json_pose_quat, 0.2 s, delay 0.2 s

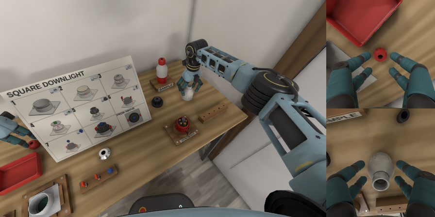R 621 -190 817, -1 0 -100, 27 -96 0, 59, tips 19 -38 131, 19 38 131, -19 38 131, -19 -38 131. L 406 517 824, 0 0 -100, 33 94 0, 35, tips 18 26 131, 19 -26 131, -19 -26 131, -19 26 131. Base. Head -6 53. Camera 128 -6 1323, 60 -6 -80, -10 -99 0
{"right": {"position": [0.621, -0.190, 0.817], "rotation": [0.000, 0.991, 0.135, -0.003], "gripper": 0.059, "thumb": [0.019, -0.038, 0.131], "index": [0.019, 0.038, 0.131], "middle": [-0.019, 0.038, 0.131], "ring": [-0.019, -0.038, 0.131]}, "left": {"position": [0.406, 0.517, 0.824], "rotation": [0.001, -0.167, -0.986, 0.000], "gripper": 0.035, "thumb": [0.018, 0.026, 0.131], "index": [0.019, -0.026, 0.131], "middle": [-0.019, -0.026, 0.131], "ring": [-0.019, 0.026, 0.131]}, "base": [0.000, 0.000, 0.000], "head": [-0.100, 0.919]}

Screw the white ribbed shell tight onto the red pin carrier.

{"right": {"position": [0.621, -0.190, 0.800], "rotation": [0.001, 0.991, 0.136, -0.002], "gripper": 0.060}, "left": {"index": [0.019, -0.025, 0.131]}}
